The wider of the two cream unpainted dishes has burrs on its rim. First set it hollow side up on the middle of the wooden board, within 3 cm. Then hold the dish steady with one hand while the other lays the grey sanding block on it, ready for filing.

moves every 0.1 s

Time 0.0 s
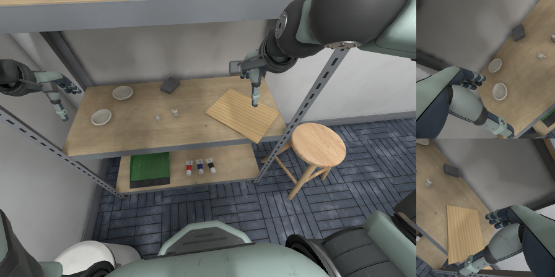C557 R524573334500600500487500599080t513490603i518589604m503590605r489590602e583518278 L408586334500600499513499401080t513510603i518411604m503411605r489410602e453510265

R500499499 L500499499
R500502499 L500502499
R500508499e499509501 L500508499e499509501
R500516499e499518501 L500516499e500518501
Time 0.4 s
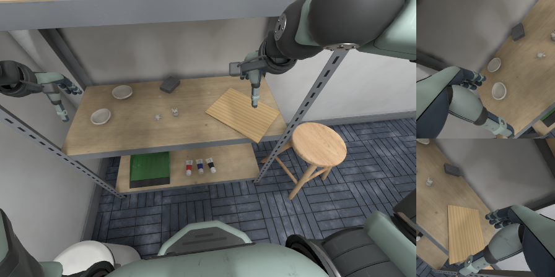C557 R524573334500600500487500599080t513490603i518589604m503590605r489590602e583517279 L408587334500600499513499401080t513510603i518411604m503411605r489410602e453509266

R500522499e500522501 L500522499e500522501
R500526499e500522502 L500526500e499522503
R500523499e500521502 L500524499e499522503
R500520500e500521501 L500520499e500521501
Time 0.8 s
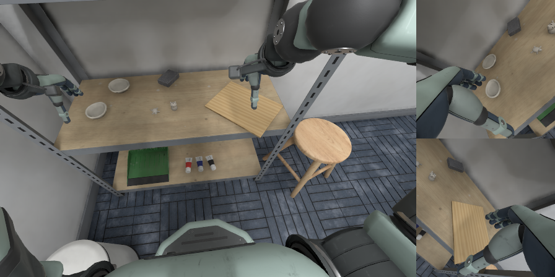C557 R524575334500600500487500599080t513490603i518589604m503590605r489590602e583517279 L408588333500600499513499401080t513510603i518411604m503411605r489410602e453509266

R500519499e500521501 L500519499e500521500
R500520499e500521501 L500519499e499521501
R500519499e499520500 L500518499e500520500
R500516499e499520499 L500517499e500520500
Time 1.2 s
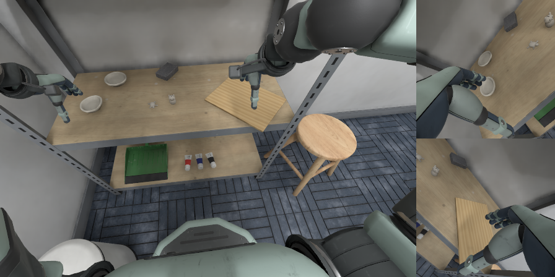C557 R524575334500600500487500599080t513490603i518589604m503590605r489590602e583517279 L408588333500600499513499401080t513510603i518411604m503411605r489410602e453509266

R500511499e499517499 L500512499e500518498
hold
hold
hold
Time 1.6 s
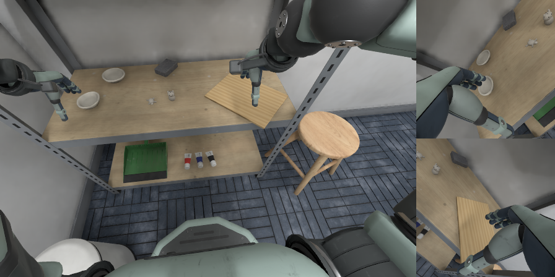C557 R524573334500600500487500599080t513490603i518589604m503590605r489590602e583518279 L408586333500600499513499401080t513510603i518411604m503411605r489410602e453510265

hold
hold
L499505514505499501500t500498501i500502501m500502500r500502500
L498511530510498502500t500495501i500505501m500506500r500506500
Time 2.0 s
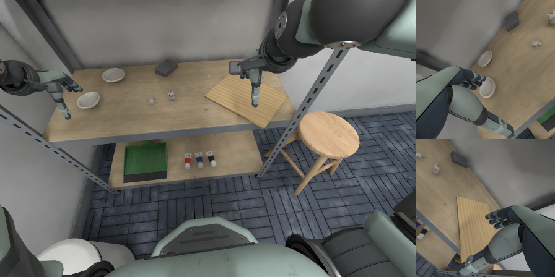C557 R524573334500600500487500599080t513490603i518589604m503590605r489590602e583518279 L407588338499600504514504401080t513509604i518412605m503412605r490411602e453511267

L498516542513497502500t500492501i500508501m500509500r500509500
L498517548515497503500t500490500i500510500m500510500r500510500
L498518550516497503500t500489500i500510500m500511500r500510500
L498518551517497503500t500489500i500510500m500511500r500511500
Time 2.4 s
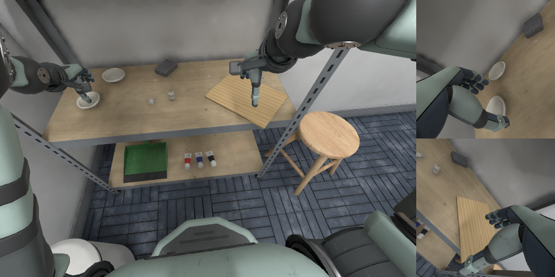C557 R524573334500600500487500599080t513490603i518589604m503590605r489590602e583518279 L406596359495597525518526405060t513497604i518425605m503424605r490424602e450518278

L498518551517496503500t500489500i500510500m500511500r500511500
L498518550517496503500t500489500i500511500m500511500r500511500
L498517546516497503500t500489500i500511500m500511500r500511500
L498515541514497503500t500497500i500502500m500501500r500506500
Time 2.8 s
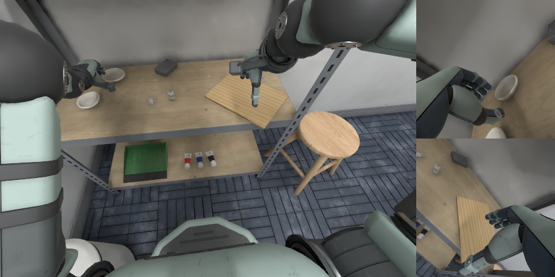C557 R524573334500600500487500599080t513490603i518589604m503590605r489590602e583518278 L404603381489588546520548415034t513484605i518438605m503438605r490437602e448531290

L498512535512497502500t501482496i500510498m500505498r500505500
L499510527509498502500t500501500i500503500m500503500r500502500
L499505514506499501500t500499500i500503500m500504500r500502500e500517509
L500501504t500494499i500504499m500502500
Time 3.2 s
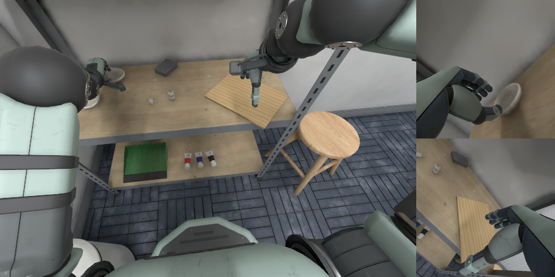C557 R524573334500600500487500599080t513490603i518589604m503590605r489590602e583518278 L404607391486582556521557421026t513480604i518442605m504441605r490440602e446540296

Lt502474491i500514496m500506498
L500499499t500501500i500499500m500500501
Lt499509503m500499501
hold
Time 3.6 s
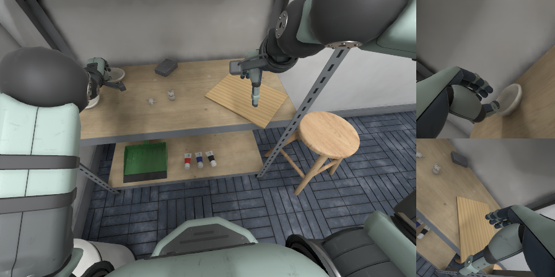C557 R524573334500600500487500599080t513490603i518589604m503590605r489590602e583518278 L404607391486582556521558421021t513476604i518443605m503442605r490441602e447541297

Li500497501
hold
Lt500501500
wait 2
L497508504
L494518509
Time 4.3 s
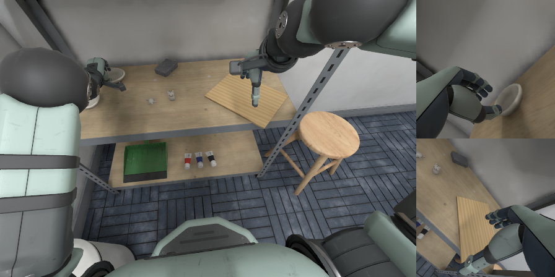C557 R524573334500600500487500599080t513490603i518589604m503590605r489590602e583518278 L403608392485582556521558421025t512480605i518442605m503441605r490441602e446542297

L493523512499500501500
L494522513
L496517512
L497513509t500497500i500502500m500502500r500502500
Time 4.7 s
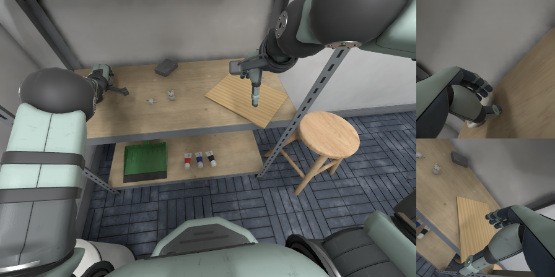C557 R524573334500600500487500599080t513490603i518589604m503590605r489590602e583518278 L401618397485582555521557420025t512480605i518442605m503441605r490441602e442551301

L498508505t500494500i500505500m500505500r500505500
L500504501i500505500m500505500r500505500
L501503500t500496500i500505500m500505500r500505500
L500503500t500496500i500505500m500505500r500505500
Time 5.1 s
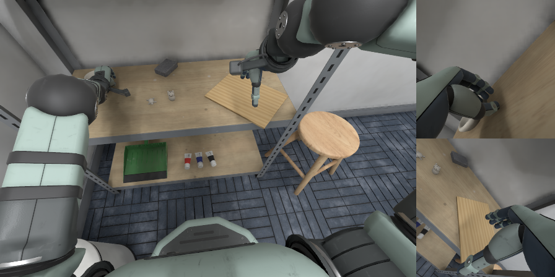C557 R524573334500600500487500599080t513490603i518589604m503590605r489590602e583518278 L400620399485582555521557421013t512472604i518447605m504446605r490446602e440554302

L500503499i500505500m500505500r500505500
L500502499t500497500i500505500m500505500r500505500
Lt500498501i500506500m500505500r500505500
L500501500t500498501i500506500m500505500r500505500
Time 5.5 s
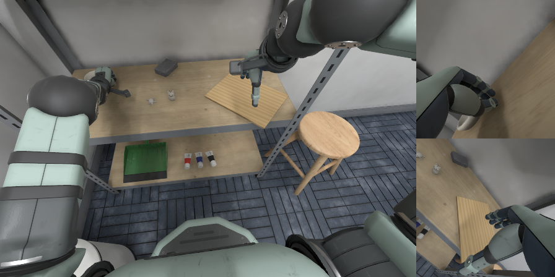C557 R524573334500600500487500599080t513490603i518589604m503590605r489590602e583518278 L400621399485582555521557421001t513466604i518453606m504453605r490452602e440555302

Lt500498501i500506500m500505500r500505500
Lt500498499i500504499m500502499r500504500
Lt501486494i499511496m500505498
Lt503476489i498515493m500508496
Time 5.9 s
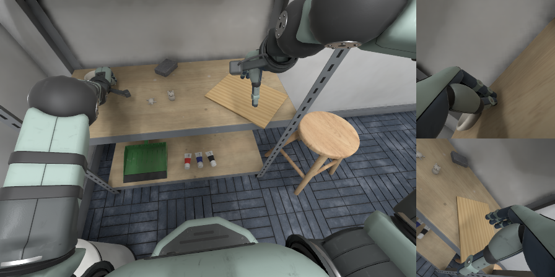C557 R524573334500600500487500599080t513490603i518589604m503590605r489590602e583518278 L400621399485582555521557421000t512464604i518458605m503457605r490457602e440555302

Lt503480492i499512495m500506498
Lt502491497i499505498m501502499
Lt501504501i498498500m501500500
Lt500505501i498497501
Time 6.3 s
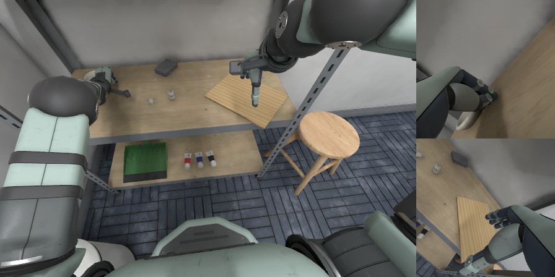C557 R524573334500600500487500599080t513490603i518589604m503590605r489590602e583518278 L400621399485582555521557421000t512458602i519460605m503458605r490458602e440555302

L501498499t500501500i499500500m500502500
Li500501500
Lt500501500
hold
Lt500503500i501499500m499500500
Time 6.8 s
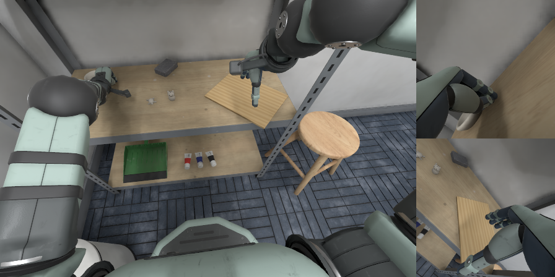C557 R524573334500600500487500599080t513490603i518589604m503590605r489590602e583518278 L400621399485582555521557421000t511460602i519459605m503458606r490458602e440555302

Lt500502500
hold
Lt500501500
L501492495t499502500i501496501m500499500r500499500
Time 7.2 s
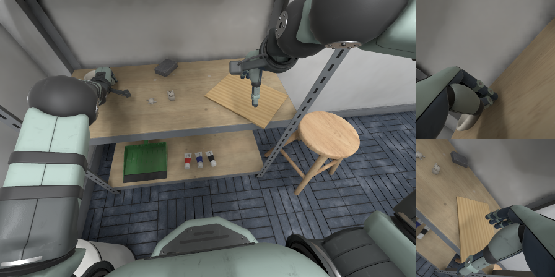C557 R524573334500600500487500599080t513490603i518589604m503590605r489590602e583518278 L400621399485582555521557421000t511461602i519461605m502458605r490458602e440555302

L502479488t499510501i502490503m500493501r500493500
L502469484501496500500t499519501i502481503m499486501r500485501
L498468482500489500500t499521501i502480502m499486500r500488500
L495476487500483499500t500514501i500487500m501489500r500491499
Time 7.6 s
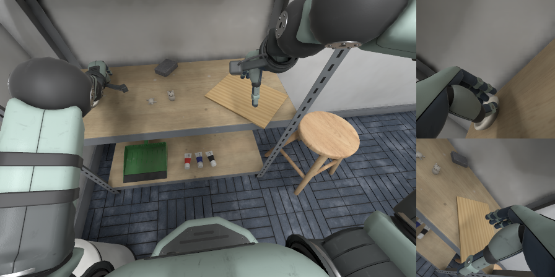C557 R524573334500600500487500599080t513490603i518589604m503590605r489590602e583518278 L401610393481582554527557423017t510476603i521446608m501447606r489446603e445544298

L491489495500479499500t501506501i499493499m500494500r500495499
L489498500500479500500i498497499m501497500
L490500501500480500500t502500501i498500499
L492500500500483500500
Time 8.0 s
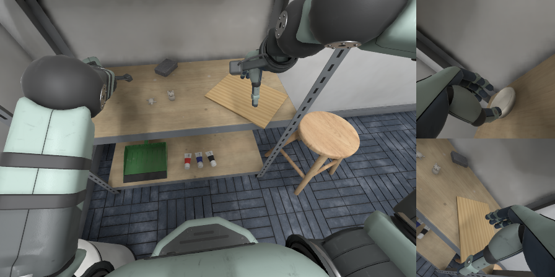C557 R524573334500600500487500599080t513490603i518589604m503590605r489590602e583518278 L396607392466582546549557434029t511482604i519440607m502441606r489441602e450545299

L493499500501486500500t501499500
L495499500501490500500
Lt501498500i499501499m501500499
L499499499500499500500
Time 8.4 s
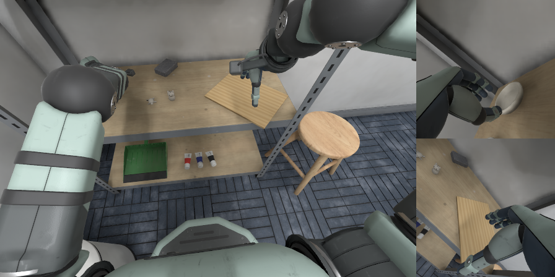C557 R524573334500600500487500599080t513490603i518589604m503590605r489590602e583518278 L394607392460582541558558443027t512481604i518441606m503441606r489441602e451549300

L500499499
hold
L498504502
L495513505
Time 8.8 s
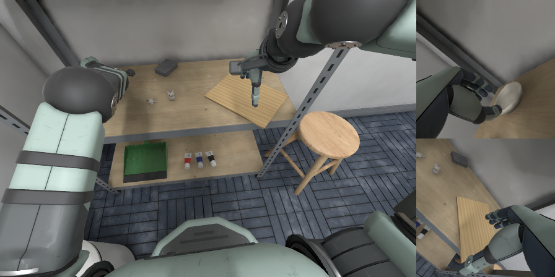C557 R524573334500600500487500599080t513490603i518589604m503590605r489590602e583518278 L393609393460582541558558443026t512480604i518442605m504441605r489441602e451550301

L492520507499501500500
L490522509
L490519509
L492515507
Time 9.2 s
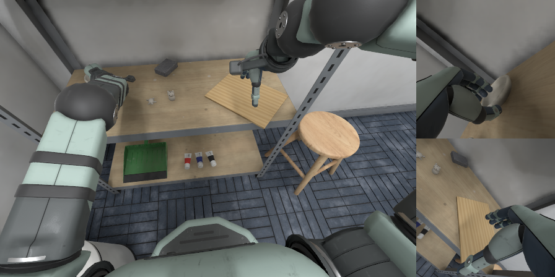C557 R524573334500600500487500599080t513490603i518589604m503590605r489590602e583518278 L389618397460582540558557442025t512480604i518442605m504441605r489441602e446560303

L495510504t500498500i500503500m500503500r500503500
L498505502t500496500i500505500m500504500r500505500
L499504500m500504500
L499504499t500498501i500505500m500504500r500505500
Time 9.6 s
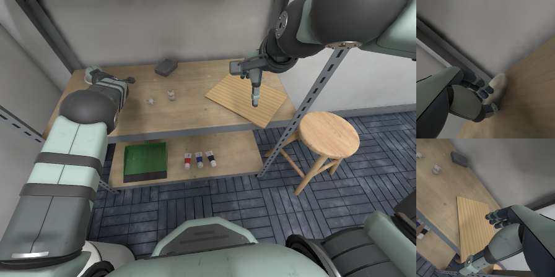C557 R524573334500600500487500599080t513490603i518589604m503590605r489590602e583518278 L388620398460582541558557442016t512474604i518446605m504445605r489445602e444564304

L500504499t500499501i500505500m500504500r500505500
L500504499t500499501i500505500m500504500r500505500
L499504499t500498501i500505500m500504500r500505500
Lt500503501i500505500m500504500r500499500
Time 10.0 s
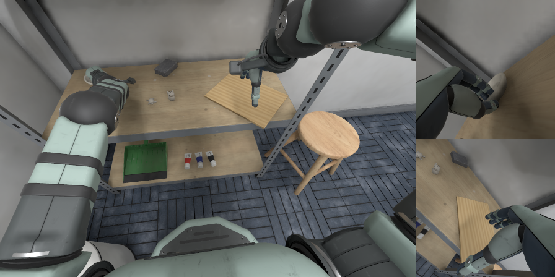C557 R524573334500600500487500599080t513490603i518589604m503590605r489590602e583518279 L388620398460582541558557442007t513470604i518452606m504450605r489449603e444564305

Li500503500m500504500r500499500
Li500500499m500504500
Li500500499m500505500
Lt500501500i500503499m500499500r500501500
Lt501488496i499510497m500503498r500503499
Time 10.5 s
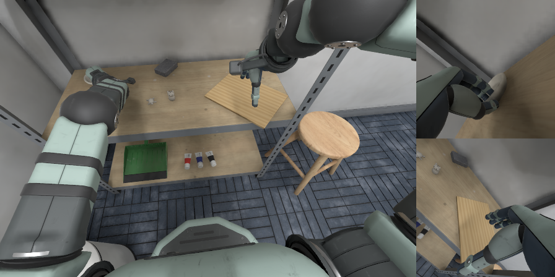C557 R524573334500600500487500599080t513490603i518589604m503590605r489590602e583518279 L388620398460582541558557442005t513470604i518452605m504453605r489448602e444564305

Lt503476489i499517493m500507496r501504498
L500503498t504468483i498521490m500510495r501506498
Lr501505498
Lr500504499
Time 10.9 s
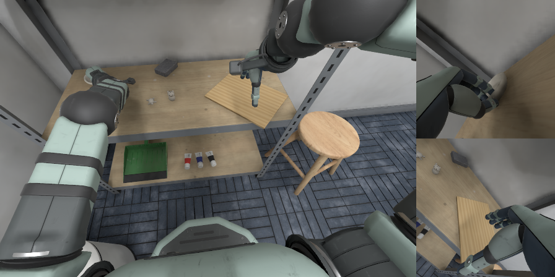C557 R524573334500600500487500599080t513490603i518589604m503590605r489590602e583518278 L388620398459582541558558442002t513469604i519454605m502454605r490450602e444564304

L501497497
L501488495m502509495
L503473494
L508459491500502500500
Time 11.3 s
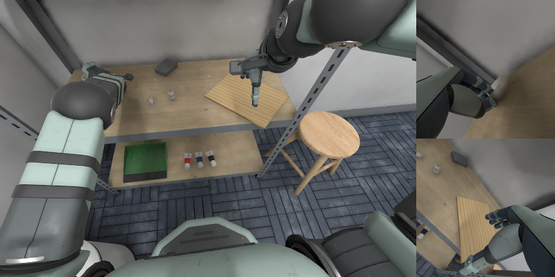C557 R524573334500600500487500599080t513490603i518589604m503590605r489590602e583518278 L389613396460582541558557441002t514468603i519453606m504454605r490450602e446559303

L519457488500505501500t503471483i497522489r500505498
L533467487500510500500
L545481487500515500500e510463482
L550491488500517500500e502468483
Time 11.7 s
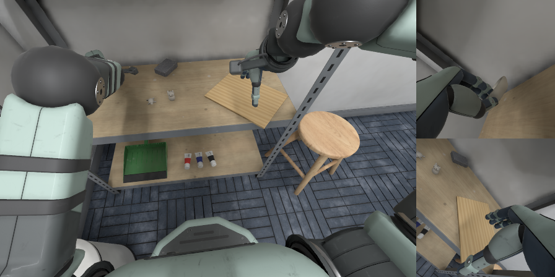C557 R524573334500600500487500599080t513490603i518589604m503590605r489590602e583518278 L405601391467582547546557432001t514467603i518452606m504454605r489451602e452540296

L553497489500517500500e501475485
L554499489500518500500t502473485i498524488e499480487
L553499489500518500500e500483488
L552498490500518500500e498486490
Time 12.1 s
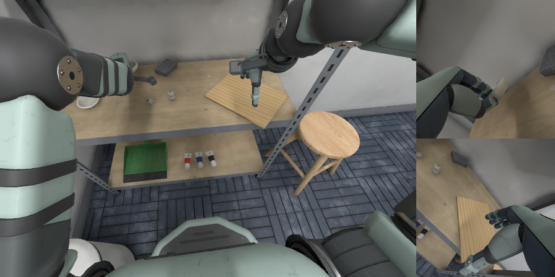C557 R524573334500600500487500599080t513490603i518589604m503590605r489590602e583518278 L429601387481582554527557423001t515467603i517452606m504454605r489451601e452530290

L553498490500518500500e501489491
L553499489500518500500e499491492
L553499489500518500500e497493494
L552499490500518500500
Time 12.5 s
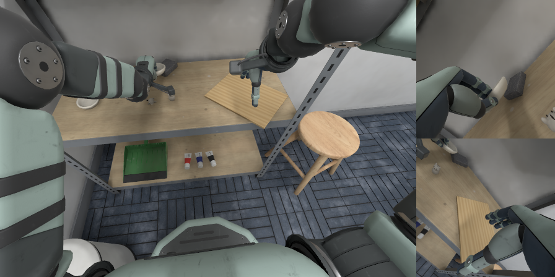C557 R524573334500600500487500599080t513490603i518589604m503590605r489590602e583518278 L453600383496582557505557418001t515467603i517452606m504454605r489452601e452525286

L552499490500518500500t501473485i499524487m500509495r501503499
L553499489500518500500e499499499
L553498489500518499500e497500501
L552498490500517499500e504502502
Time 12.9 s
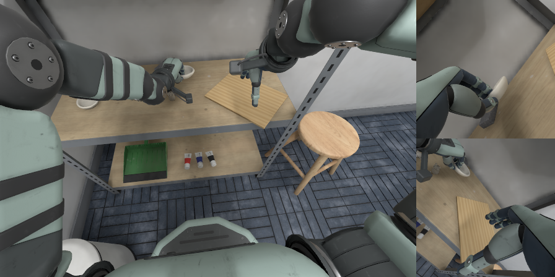C557 R524573334500600500487500599080t513490603i518589604m503590605r489590602e583518278 L477600379512582556483557420001t515467603i518453606m505454605r490451602e453524284

L553499490500518500500e503505504
L553499490500518500500e499507506
L552498491500518500500e501509508
L553499490500518500500t500473485r500503499e500511510
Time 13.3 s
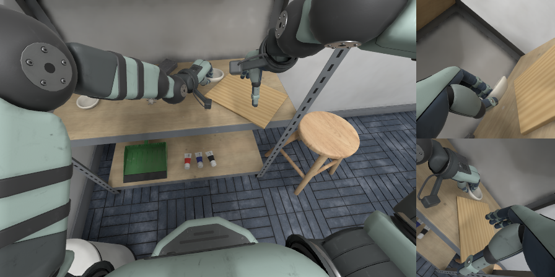C557 R524573334500600500487500599080t513490603i518589604m503590605r489590602e583518278 L501600376526582551462557427001t514467603i518453606m505454605r490451602e454527286

L553499490500518500500e503513511
L553499490500518500500e504516512
L549506491500516499500e505522515
L540518493500513499500e503530519
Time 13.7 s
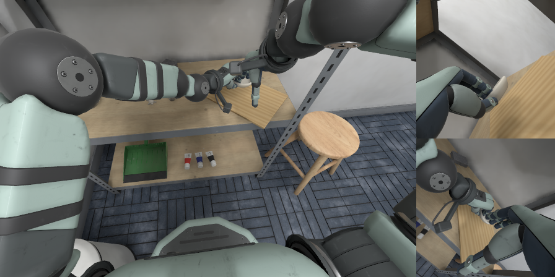C557 R524573334500600500487500599080t513490603i518589604m503590605r489590602e583518278 L523602372538582543446557438001t514467603i518453606m505454605r490451602e456533291

L527527496500509499500e501533519
L513531499500505500500e502530516
L504529500e501526513
L500523500e496523511
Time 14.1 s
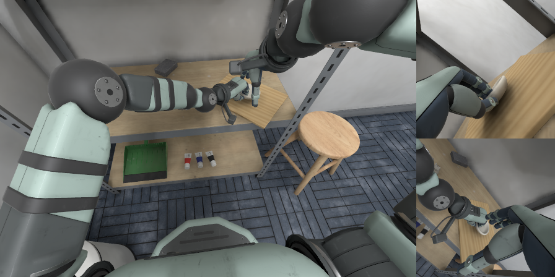C557 R524573334500600500487500599080t513490603i518589604m503590605r489590602e583518278 L529615371540582540441557442001t514467603i518453606m505454605r490451602e457545298

L499515500e494517508
hold
hold
Lt500471484i498521489r500502499
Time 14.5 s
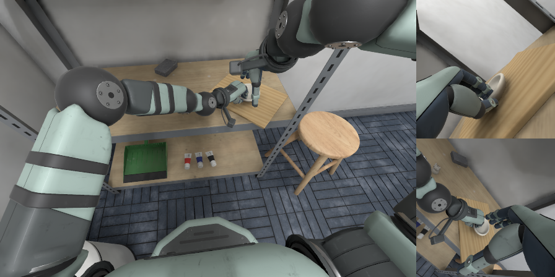C557 R524573334500600500487500599080t513490603i518589604m503590605r489590602e583518278 L529618372540582540442557442001t513468603i518454605m505455604r490451601e455549300

hold
hold
L499500499
hold
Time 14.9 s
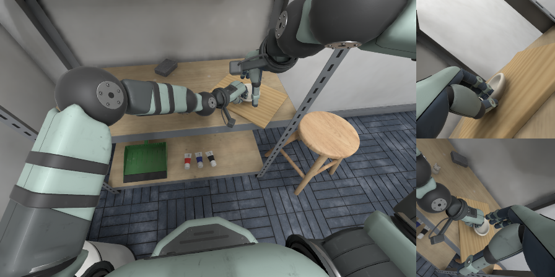C557 R524573334500600500487500599080t513490603i518589604m503590605r489590602e583518278 L529618372540582540442557442002t513469603i518454605m505455604r490451601e455549300

L499501499
hold
L499500499500500500500
hold
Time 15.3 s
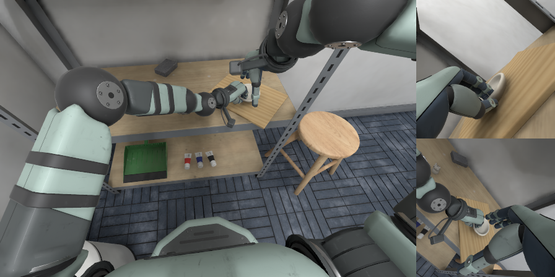C557 R524573334500600500487500599080t513490603i518589604m503590605r489590602e583518278 L529618372541582540442557442002t513469603i519454605m505455604r490451601e455550300

Lt500477489i498516492m500506497r500502500
Lt500492497i499506498m500502499r500501500
Lt500501500i501500500m500499500r500499500
Li501499500
Lm500499500r500499500
Lt500501500i500499500r500499500
Lt500503500i500498500m500497500r500497500
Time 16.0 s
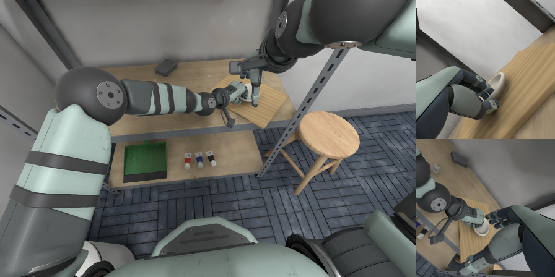C557 R524573334500600500487500599080t513490603i518589604m503590605r489590602e583518278 L529618372540582540442557442006t513470603i519451606m505452605r490449602e455549300

Lt499508500i500492499m500493500r500493500
Lt499510501i499491499m499492500r500491500
Lt499511501i499494499m499495500r500495500
Rt500502501i500498501m500498500r500498500 L498498499t499511502i499499500r500499500
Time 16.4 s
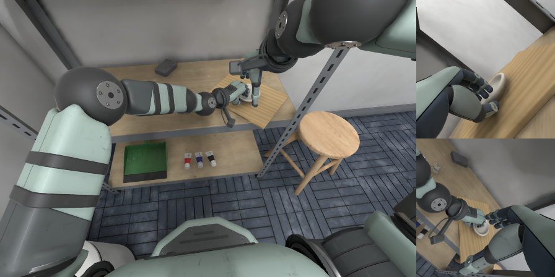C557 R524573334500600500487500599080t513490603i518589604m503590605r489590602e583518278 L529617372541582540442557442017t513474603i518443605m504445605r490441602e455549300

Rt500505501i500495501m500495500r500495500 L493486494t499511502r500502500
Rt500508501i500492501m500492500r500492500 L485473490499499499500t499510502r500503500
Rt500510500i500491500m500490500r500490500 L473467496498493495500t500502501
Rt500510500i500490500m500489500r500489500 L462472506496487491500t500496500
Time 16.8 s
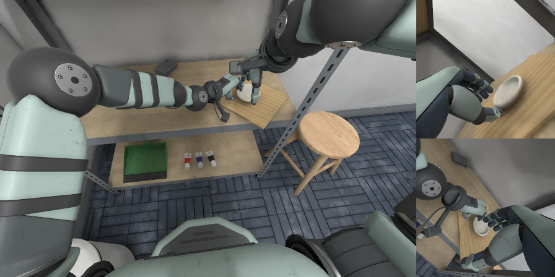C557 R524573334500600500487500599067t513500604i518579605m503580605r490580602e583518278 L520607370541581541449558437025t512483605i518444605m504445605r490444602e449541297

Rt500511500i500490500m500489500r500489500 L457484517494483488500t501494499
Rt500511500i500489500m500489500r500489500 L457495525493481487500t500499499i500497500m500496500r500497500
Rt500511500i500489500m500489500r500489500 L457501527493480487500t500504500i500493501m500493501r500493500
Rt500511500i500489500m500489500r500489500 L457500527494480486500t500509500i500490500m500490500r500490500
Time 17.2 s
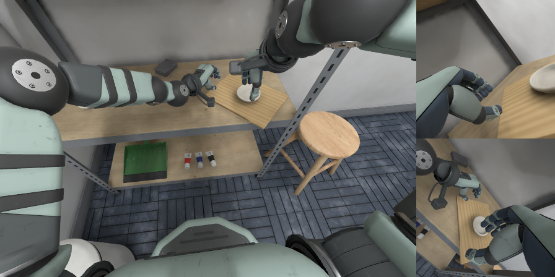C557 R524573334500600500487500599041t513512604i518565605m503566605r490566602e583518278 L501605381544577545481558421029t512481604i518440606m504440605r490439602e438540296

Rt500503500i500498500m500499500r500495500 L458500527494480486500t500511500i500489500m500489500r500489500
R500501500501500500500t501518497i500490498m500495499r500495500 L458500527493480487500t500512500i500489500m500489500r500489500
R504510508506500501500t500499500i500497500m500497500r500498500 L458501527493480487500t500512500i500489500m500489500r500489500
R508521516512501501500t500501500i500497500m500495500r500497500 L458500527493480486500t500512500i500489500m500489500r500489500
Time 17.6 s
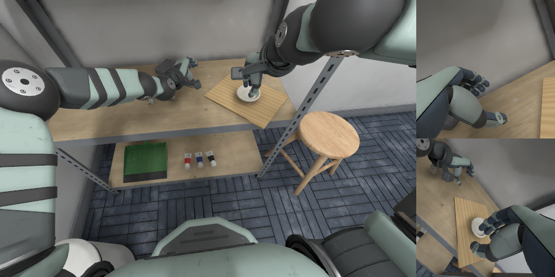C557 R525576337499600506488494599025t513521604i518558605m503561605r490560602e585519279 L483606393545573551518549415057t512495604i518426606m504426605r490425602e431545298

R511530523516502501500t500506499i500497500m500498500 L458501527493480486500t500512500i500489500m500488500r500489500
R513535527519502502500t502524492i500487496m500494498r500499500 L458501526493480487500t500511500i500490500m500488500r500491500
R514537529521501502500t500499500i500500501m500499500 L459500526493480487500t500508499i500493499r500493500
R514537528521501502500i500505501 L460500526494480487500i500496499r500495500
